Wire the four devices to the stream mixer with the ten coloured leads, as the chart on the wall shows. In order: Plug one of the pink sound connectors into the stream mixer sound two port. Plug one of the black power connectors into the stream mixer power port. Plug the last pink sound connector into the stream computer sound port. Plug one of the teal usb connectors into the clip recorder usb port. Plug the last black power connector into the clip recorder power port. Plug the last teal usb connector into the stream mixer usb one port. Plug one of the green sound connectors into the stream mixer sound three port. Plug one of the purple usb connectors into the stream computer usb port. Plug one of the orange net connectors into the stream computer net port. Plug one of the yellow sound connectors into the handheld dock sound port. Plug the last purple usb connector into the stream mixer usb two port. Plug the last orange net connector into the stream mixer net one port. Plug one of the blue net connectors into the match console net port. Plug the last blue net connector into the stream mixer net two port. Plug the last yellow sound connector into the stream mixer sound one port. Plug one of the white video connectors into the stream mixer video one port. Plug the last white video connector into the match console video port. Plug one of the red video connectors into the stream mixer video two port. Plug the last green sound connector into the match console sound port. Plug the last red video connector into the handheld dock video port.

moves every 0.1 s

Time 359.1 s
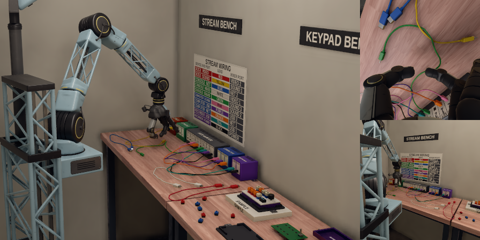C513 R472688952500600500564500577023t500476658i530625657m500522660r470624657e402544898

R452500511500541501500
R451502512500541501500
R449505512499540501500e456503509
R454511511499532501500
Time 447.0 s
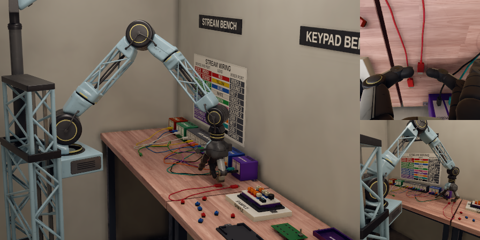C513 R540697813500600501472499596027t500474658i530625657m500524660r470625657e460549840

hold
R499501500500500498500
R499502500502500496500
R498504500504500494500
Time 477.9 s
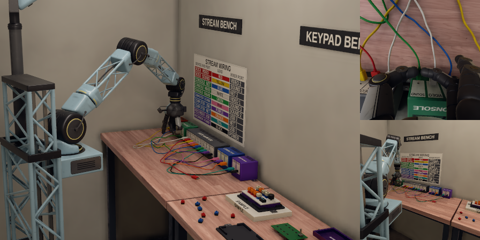C513 R496695992499600498463502593004t500484659i530594677m500512661r470597675e445572905

R504501501
R504501501
R505500501
R505500501
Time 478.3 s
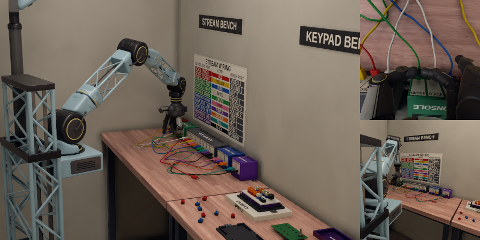C513 R497695993499600497463502593004t500484659i530594676m500511661r470597675e446573905

R506500501
R505500501
hold
hold
hold
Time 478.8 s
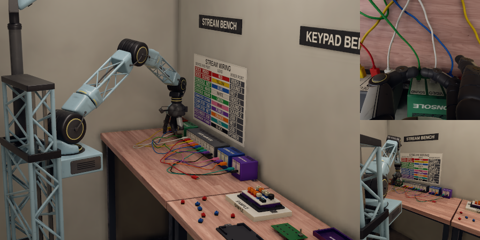C513 R498695993499600498462502592004t500484659i530594676m500511661r470597675e446573905

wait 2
R500500500
R497500499
R494500498
R492500497
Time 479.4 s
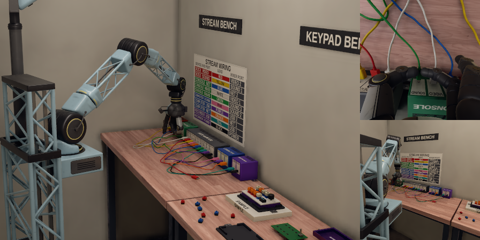C513 R497695992499600498463502593004t500484659i530594676m500511661r470598675e446572905

R491498497
R493495497
Rt500516488m500475482
Rt500513491i500499501m500480487r500496502
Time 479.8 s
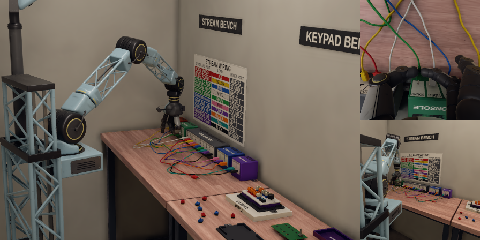C513 R494694992499600497463502593004t500484659i530594676m500511661r470596676e444570904

Rr500497501
hold
Ri500501500r500498501
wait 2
R502502500
R504504501
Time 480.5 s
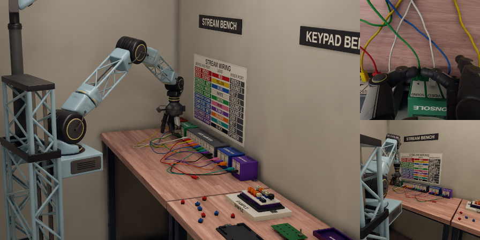C513 R494694992499600498463502593004t500484659i530595676m500511661r470596676e444571904

R505504501t500514490m500479486r500498501
R504502500t500515489m500477484
R504501500t500517488m500474482
R504501501t500518487m500473481
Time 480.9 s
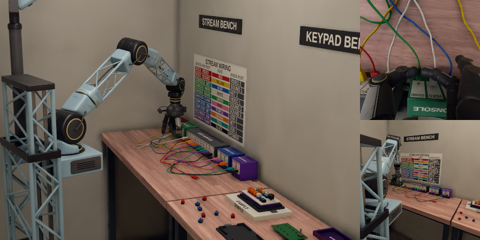C513 R496696992499600498463502593004t500484659i530595676m500511661r470597675e445572905

R505501501500500500500
R505500501
R506500501
R506500501
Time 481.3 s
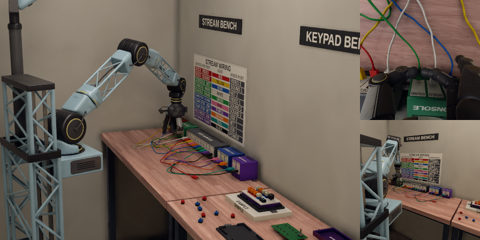C513 R497696993499600498462502593004t500484659i530595676m500511661r470598675e446573905

hold
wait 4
R504500501t500515489i500499500m500478485
R505500501t500510493m500485491
R503499500t500504498m500494497r500499500
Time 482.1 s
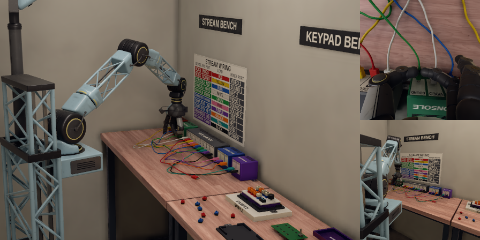C513 R498696993499600498462502592004t500484659i530594677m500511661r470598675e446574905

R501499500t500499500i500501500m500500501r500501500
R500499500m500501500r500501500
Rt500499500r500499500
Rt500498500m500502500r500499500
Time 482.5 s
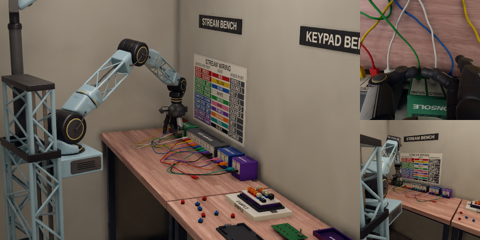C513 R498696993499600498462502592005t500483659i530595676m500512661r470599675e446573905

Rt500496500m500504500r500499500
R500499499501501499500t500497500
R499499499501501498500
R498499500502501497500
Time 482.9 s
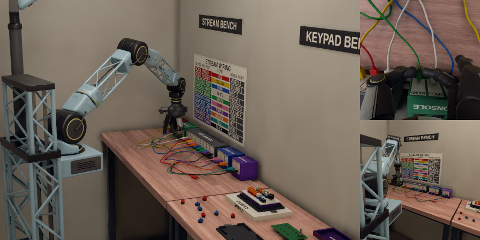C513 R498696993501600498462502592012t500480659i530595677m500515661r470599674e445572905

R498500500502501497500
R498500499502500497500r500499501
R498500499502500498500
R498500500502500497500
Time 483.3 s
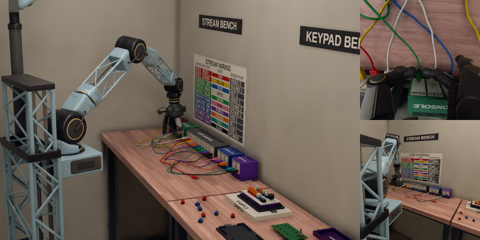C513 R497696993505600501462501593012t500480659i530595677m500516661r470598675e443569904

R498500500502499497500
R497500500502499497500
R498500499502500497500t500501500i500510495r500509495
R498501499502500497500i500517491m500500499r500517490
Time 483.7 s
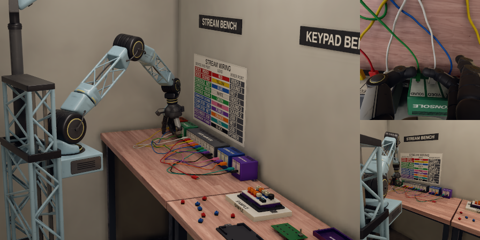C513 R496696993509600504462500592012t500480659i530597676m500516661r470599674e441567904

R498500500502499497500t500502499i500517490r500516490
R498500499i500514490r500516489
R498500499502500497500i500511492r500512491
R498501499502500497500i500511491r500508493
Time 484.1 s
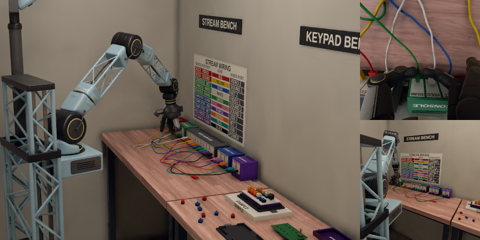C513 R495696992513599506461499592010t500482658i530616664m500516660r470620661e439565903

R498500500502500497500r500504496
Ri500505496
Rr500503497
Rr500503497
Rt500503500m500496500r500505496
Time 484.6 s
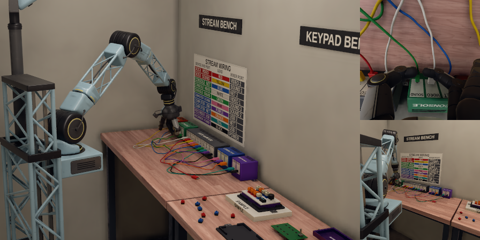C513 R495696993515599508461498592010t500482658i530625657m500516660r470619662e437563903

Rt500505500m500495500
Rm500495500
Rt500504500m500495500
Rt500504500m500495500
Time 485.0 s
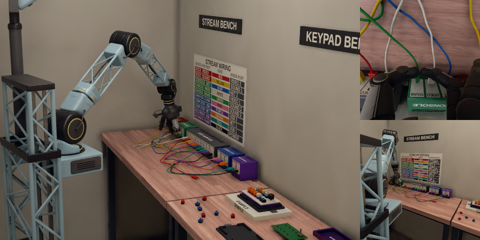C513 R495696993515599508461498592000t500486658i530625657m500510660r470623659e437563903

Rt500504500
R501500500t500501500m500499499
R503500500t500501499i500498501m500496498r500500499
R505500501t500501499i500496504r500498502
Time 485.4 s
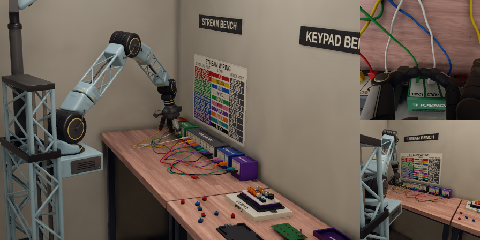C513 R496696993515599508461499592000t500488658i530624658m500509661r470622659e438564903

R505500501t500503498i500493506m500493496r500496503
R505500501t500505497i500492506m500491495r500495504
R507500502i500492506r500493505
R508500502t500504498i500492506r500495504
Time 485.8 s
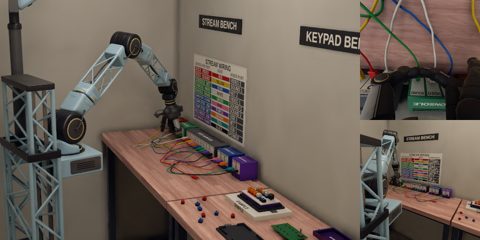C513 R497696993515599508461499592000t500489657i530615665m500507660r470613667e438564903

R509500502t500501500i500492505m500498499r500496503
R510501502t500501499i500492505m500496497r500502498
R510501503m500497498r500504497
R510500503t500503499i500496502m500493496
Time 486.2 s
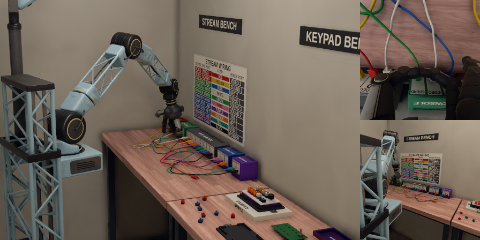C513 R498696993515599508462499592000t500489656i530607670m500507659r470608670e439565903

R511500502t500504499i500493504m500492496r500503498
Ri500492504r500501499
Ri500493504
Ri500495503r500500499
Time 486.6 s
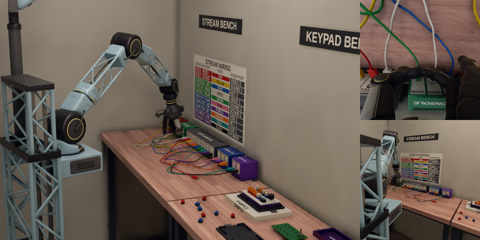C513 R498696993515599508462499592000t500489656i530599674m500507659r470606671e439565903

Ri500496502r500502499
hold
hold
R508500502t500502500i500502499m500494497r500505497
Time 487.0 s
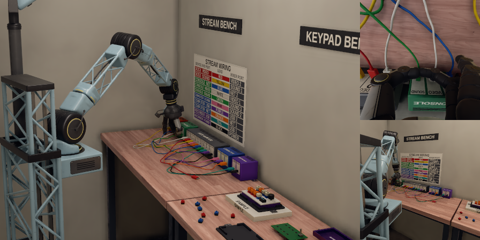C513 R498696993515599508462499592000t500489656i530595676m500507659r470606671e439565903

R506500501t500499501i500514492m500500499r500509493
R503500501500499500500t500494502i500517491m500506501r500515488
R502500500t500493502i500521487m500508501
R500500499t500492502i500518487r500511491
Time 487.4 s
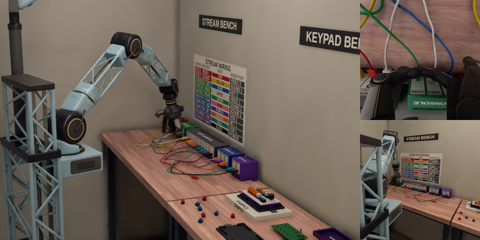C513 R498696993515599508461499592001t500487656i530612667m500512660r470619662e439565903

R498499498t500492503
R497497498t500493502i500507494
R496493499t500498501
R497486498499500501500t500501500
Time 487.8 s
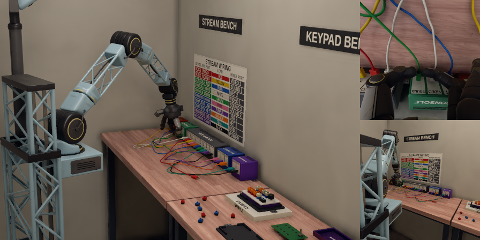C513 R497695993515599508461499592012t500480658i530624658m500515660r470625657e438563902

R499478495498500503500t500501500m500502500
R503473489496500507500t500497500m500505500
R505473481495501510500t500493500m500508500
R507479467495506510500
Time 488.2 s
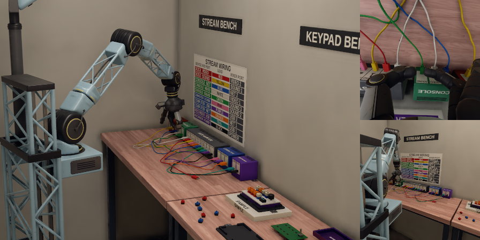C513 R497685988507600503462500592018t500478658i530624657m500520660r470625657e440561898

R508484454496510508500
R509491445498514505500
R509497442499515503500
R508500442499516501500
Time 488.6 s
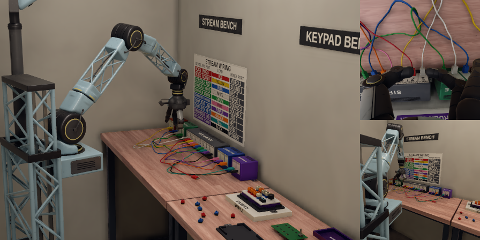C513 R500681968500600500478500598026t500474658i530624657m500524660r470625657e441553886

R508500443500516500500
R509500443500516500500
R509500442499516501500
R508500443499516501500
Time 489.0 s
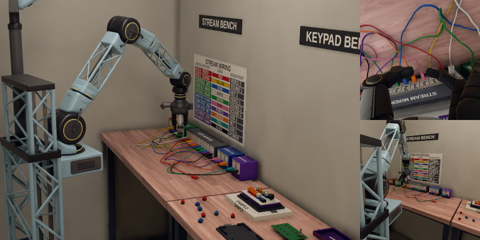C513 R503681944500600500501500600026t500474658i530624657m500524661r470625657e438544875

R508500443499516500500
R508499443499515500500
R509500443499515500500
R509500443500516500500e492489481
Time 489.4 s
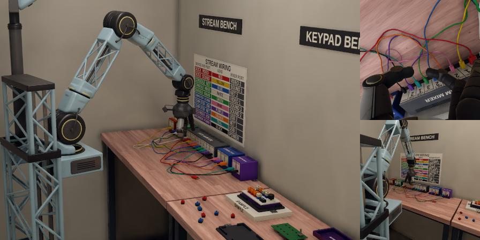C513 R506681920500600500524500597026t500474658i530624657m500524661r470625657e435538865

R509500443500516500500
R508499443499516501500
R508500443499516501500
R509500443500516500500
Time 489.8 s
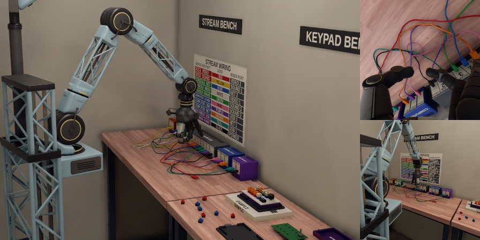C513 R509681897499600500546500589026t500474658i530624657m500524661r470625657e433534856

R508500443500515500500
R508500442499515500500
R509500443499516500500
R508500443499516500500
